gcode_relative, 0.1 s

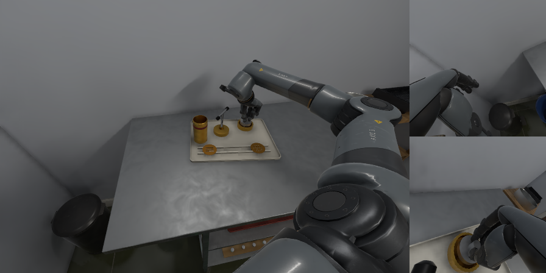R 553 -542 875, -1 0 -100, 13 -99 0, 6, tips 16 33 123, 25 59 125, 6 53 124, -14 42 57. L 571 206 1127, 0 0 -100, -100 0 0, 96, tips 17 13 122, 29 -106 123, 6 -107 125, -18 -107 121. Base. Head -32 42. Camera 121 -44 1331, 63 -39 -67, -53 -85 0

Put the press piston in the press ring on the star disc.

T1 G91 G1 X-0.2 Y0.3 Z-4.4 A0.0 B0.0 C0.0 S0.0
